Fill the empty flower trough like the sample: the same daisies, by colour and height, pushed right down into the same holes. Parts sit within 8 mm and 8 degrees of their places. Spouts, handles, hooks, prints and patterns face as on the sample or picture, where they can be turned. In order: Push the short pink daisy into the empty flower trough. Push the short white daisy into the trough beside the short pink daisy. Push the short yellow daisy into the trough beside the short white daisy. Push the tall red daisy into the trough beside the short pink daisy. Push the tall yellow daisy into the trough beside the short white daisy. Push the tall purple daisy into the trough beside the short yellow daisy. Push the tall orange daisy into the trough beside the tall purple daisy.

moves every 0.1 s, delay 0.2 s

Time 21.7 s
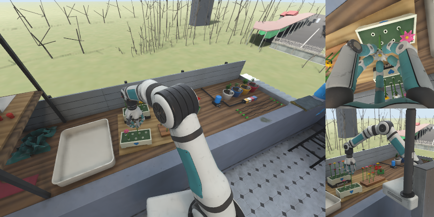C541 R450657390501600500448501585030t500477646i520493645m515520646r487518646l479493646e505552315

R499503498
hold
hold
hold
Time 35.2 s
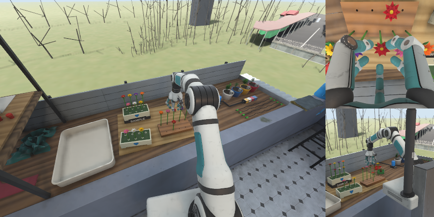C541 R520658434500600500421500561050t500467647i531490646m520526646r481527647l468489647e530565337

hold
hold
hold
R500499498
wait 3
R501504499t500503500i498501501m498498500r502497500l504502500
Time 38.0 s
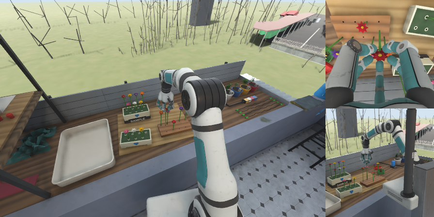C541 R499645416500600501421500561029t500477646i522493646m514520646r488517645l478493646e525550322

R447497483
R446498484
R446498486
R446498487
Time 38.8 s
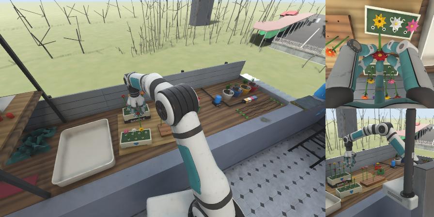C541 R452643403500600500420500560029t500477646i522493646m514520646r488517645l478493646e507554319

R453499490
R464500492
R476501494
R487503496m493491495r503494497
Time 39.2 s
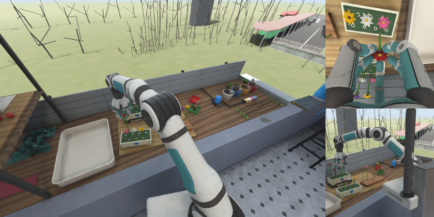C541 R431643399500600500420500560029t500477646i522492646m515519646r488516645l478493646e496562321

R494504498
R499503499
R501500499
hold
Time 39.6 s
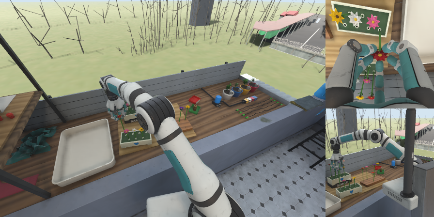C541 R425645398500600500420500560029t500477646i521492646m515520646r488516645l478493646e492566321

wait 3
R503499499
hold
R502498499i491504496m494489495r503495497l512503494
hold
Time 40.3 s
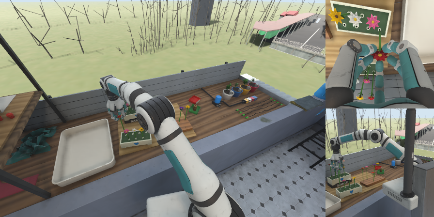C541 R425645398500600500420500560029t500477646i521493646m514520646r487516645l478493646e492566321

hold
R501503499
R501508499
R501511499
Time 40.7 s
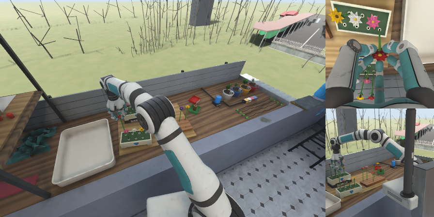C541 R425645398500600500420500560029t500477646i522493646m515519646r488516645l479493646e492566321

R502510499
R502506499
hold
hold
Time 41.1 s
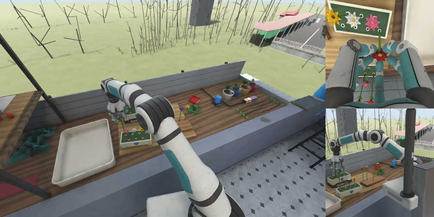C541 R425650398500600500420500560029t500477646i522493646m515519646r488516645l479493646e491567322

R502507499
R502514499
R502517499
R502517500
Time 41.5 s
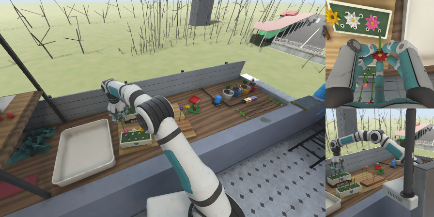C541 R425651398500600500420500560029t500477645i521493646m515519646r488516645l479493646e491567322

R502515499
R502513499r503496498
hold
hold
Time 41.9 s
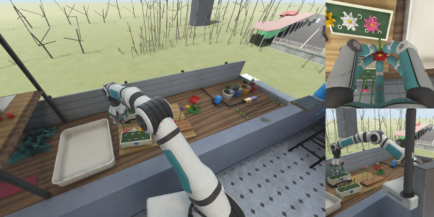C541 R425657398500600500420500560029t500477645i521493646m515519646r488516645l479493646e490569323

hold
Rt500503499i495502498m497495497r501498499l506501497
R502503499t500500501i499500500m500499500r499500500l501500500
R502502499t500499500i501500500m500501500l499500500
Ri501500500m501501500r500501500
R502500498t500499499i501500500r500501500l499500500
R502497498t500499500i501500500m501501500r499501500
R501492498t500495500i505499500m503504500r497504500l495498500
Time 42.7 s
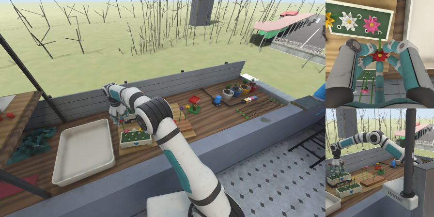C541 R425657398500600500420500560032t500476646i523492646m516521646r487518645l477492646e490569323

R501486499t500491500i509498500m505506500r494509500l491497500
R504482500i508498500m503505500l493497500
R509482502t500496501i505499501m502502501r496505501
R520485506500501500500
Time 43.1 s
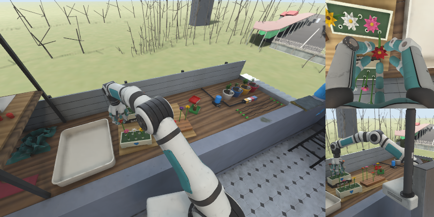C541 R425654398500600500420500560045t500469646i529491646m519525646r483523645l471491646e491568322

R530489510500502500500
R539491513500502500500
R546493515500502500500
R551495516500502500500
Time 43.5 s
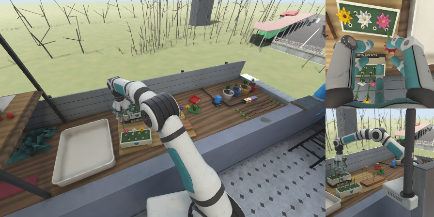C541 R434648401500600500421500562050t500467647i532490647m520527647r480527646l469489646e495564322

R554497517500502500500
R555499518500502500500
R555499518500503500500
R555500518
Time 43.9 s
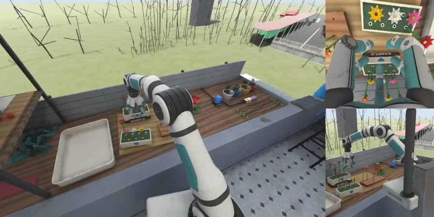C541 R456647409499600500423500564050t500467647i532490647m520526647r480527646l469489646e505559323

R555501518501502499500
R555503518500503499500
R555502518500503500500
R555502519500503500500
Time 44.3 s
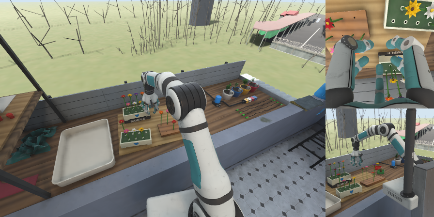C541 R478648417500600500425500567050t500467647i532490647m520526647r480527646l469489646e514556325

R555503518500503499500
R554504519500503499500
R554504519501502500500
R554504520501502500500
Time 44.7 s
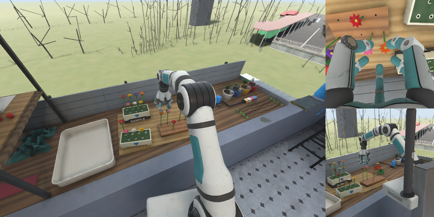C541 R501649425500600499428500570050t500467647i532490647m520526647r480527646l469489646e522557329

R554505519500502500500
R552506520500502500500
R550507519500502500500
R545507517501502499500
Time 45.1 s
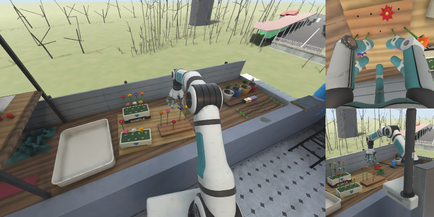C541 R524652434499600500431500572050t500467647i532490647m520526647r480527646l469489646e531562335

R539507515
R531506511
R523506507
R513507502500500500500
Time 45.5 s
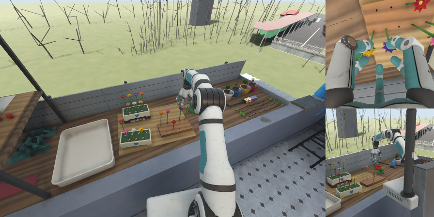C541 R541655441500600500432500573050t500467647i532490647m520526647r480527646l469489646e539569341

R506507498
hold
hold
R500499499
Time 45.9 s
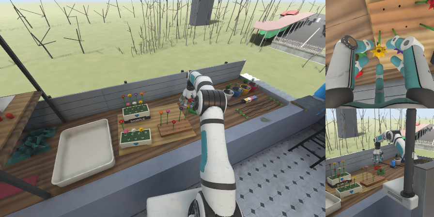C541 R547658442500600500432500573050t500467647i532490647m520526647r480527646l469489646e541573343

hold
R500500499t500502500i497500500m498499500r501499500l501501501
R500504499t500505500i494501500m496496500r503497500l504502501
R501509499t500505500l504502500
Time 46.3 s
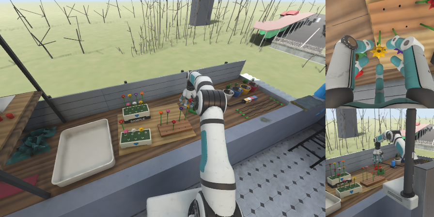C541 R546658443500600500432500573050t500467647i532490647m520526647r480527646l469489646e541573343

R501509499t500505500i494502500m497495500r503496500l506502500
R501506499t500505500i494502500m497495500r503496500l506502500
Rt500505500i494502500m497495500r503496500l505502500
Rt500505500i494502499m496495499r503496500l506502499
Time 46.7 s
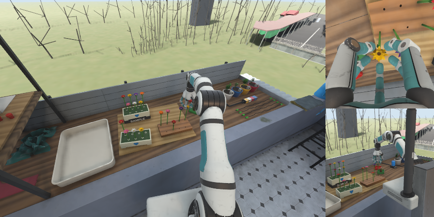C541 R547661443500600500432500573039t500473647i526491647m516522647r483523646l473491647e541574343

Rt500499500i498501499m499499499r503496500l501500499
R500499499t500503498i495502497m497495497r502497498l506501497
R500494499t500507496i490503495m494492495r505493495l510503495
R500488499t500510495i486505493m491488493r507491493l514505493
R501481499m492489494r507491495l513505494
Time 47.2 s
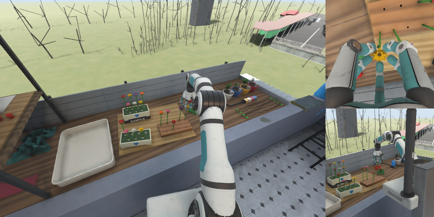C541 R547662443500600500432500573034t500475647i523492647m515520647r485520647l476492647e541574344

R501478498500501500500i488504494
R499477493500502500500t500508497i489503495l512504495
R496479486i490503495l511503495
R489481476500502500500
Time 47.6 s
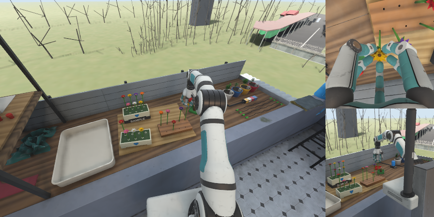C541 R547655443500600500432500574031t500477646i520494646m514519646r486519646l478493646e541572342

R481484469500502500500
R470487468500502500500
R461489472500502500500
R453491479500503500500
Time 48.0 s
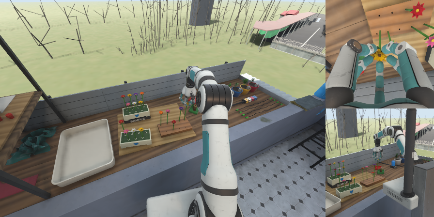C541 R542648434500600500435500576030t500477646i519494646m514519646r486519646l478493646e539561334

R448493484499503500500
R446495485499503501500
R446495485500503501500
R447496482500503500500t500508496i491502496m492489494
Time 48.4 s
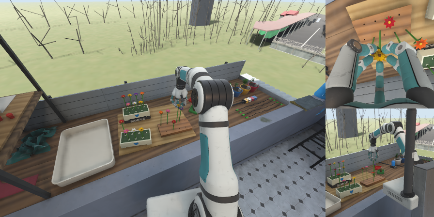C541 R523644425501600500438500578030t500477646i519494646m514519646r487518646l478493646e532554327

R447496480500503500500
R448497479500503501500
R449497478500503501500
R448498478
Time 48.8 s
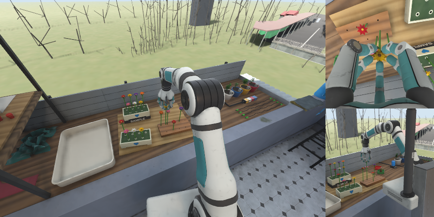C541 R499643418501600500441500581030t500477646i519494646m514519646r487518646l478493646e524551323

R448498479500502500500
R448499481500503500500
R448499482500503501500
R449499484500502501500
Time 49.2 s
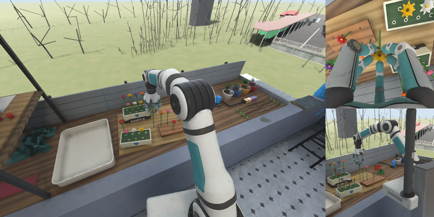C541 R477642409501600500444500583030t500477646i519494646m514519646r487518646l478493646e516551319

R451500486500502501500
R455501488
R460501490500501501500
R469502493
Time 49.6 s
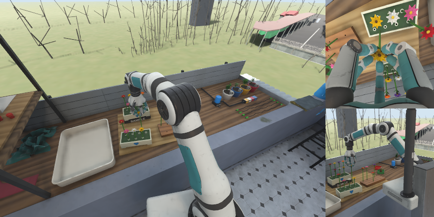C541 R454642403500600500447500585030t500477646i519494646m514519646r486518646l478493646e507554319

R477503495
R487504497
R494504498
R499502499
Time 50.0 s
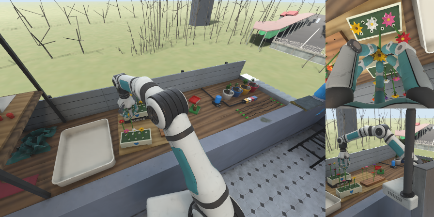C541 R440644400500600500448500586030t500477646i519494646m514519646r486518646l478493646e500558320

R501500499
hold
Rt500509496i492501496m492490494l510504495
R502499499
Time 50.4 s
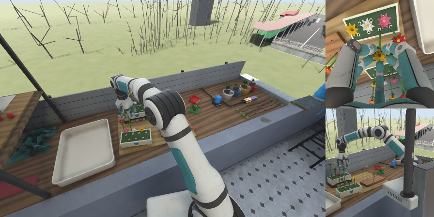C541 R438645400500600500448500586030t500477646i519494646m514519646r487518646l478493646e499560320

R502503499
R503507499
R502510499
R502509499
R502506499
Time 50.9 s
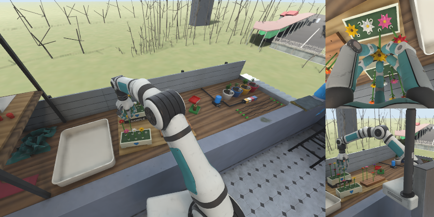C541 R438647400500600500448500585030t500477646i519493646m514519646r487518646l478493646e499560320

hold
hold
R501501499
R501502499
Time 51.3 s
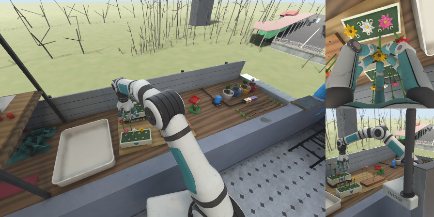C541 R438650400500600501448499585030t500477646i519493646m514519646r487518645l478493646e498560321

R501508499500500499500
R500514498
R500518498
R500518498
R501516499
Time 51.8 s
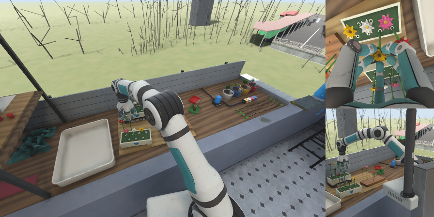C541 R438652400500600501448500586030t500477646i518494646m514519646r487518645l478493646e497561321

R502514499
hold
R502506498
hold
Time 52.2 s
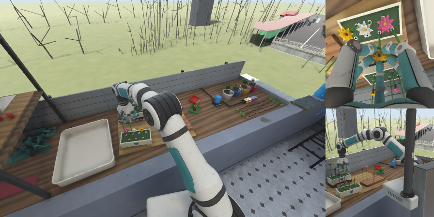C541 R438657400500600501448500585030t500477646i518494646m514519646r487518645l478493646e497563322

hold
R502504498t500504498i497500498m495495497r503496498l505501498
R502503498t500500501i500500501m500499500r500499500l501500500
Rt500499500i501500500m500501500r500501500l499500500
R502502498m500501500r500501500
R502500498t500499500i501500500m500501500r499501500l499500500
R501497498t500499500i501499500m500501500
R501493498t500495500i505498500m503504500r497504500l496498500
